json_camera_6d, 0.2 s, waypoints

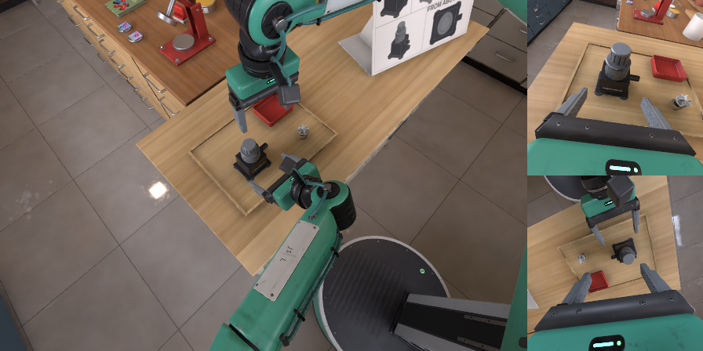R 2 -123 475, 3 40 92, -84 51 -20, 92. L 16 -11 598, -53 -32 78, 74 -63 24, 101. Base. Camera 615, -3 -39 -92
{"right": {"position": [0.002, -0.123, 0.475], "rotation": [0.545, 0.763, -0.347, -0.838, 0.509, -0.197], "gripper": 0.092}, "left": {"position": [0.016, -0.011, 0.598], "rotation": [-0.419, -0.705, -0.572, 0.736, -0.633, 0.241], "gripper": 0.101}, "base": [0.000, 0.000, 0.000]}

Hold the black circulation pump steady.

{"right": {"position": [-0.021, -0.116, 0.484], "rotation": [0.149, 0.906, -0.397, -0.989, 0.147, -0.036], "gripper": 0.086}, "left": {"position": [0.016, -0.011, 0.598], "rotation": [-0.420, -0.705, -0.571, 0.736, -0.633, 0.241], "gripper": 0.101}, "base": [0.000, 0.000, 0.000]}
